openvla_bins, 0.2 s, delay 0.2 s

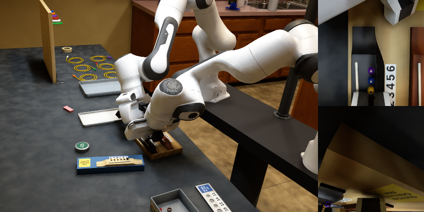R -63 77 1293, 28 96 9, 46 -21 86, 0. L -40 114 1201, -28 62 73, 87 -16 47, 5. Camera 693, 8 -89 -45

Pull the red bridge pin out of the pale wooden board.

128 128 128 128 128 128 0 129 121 125 128 128 128 0
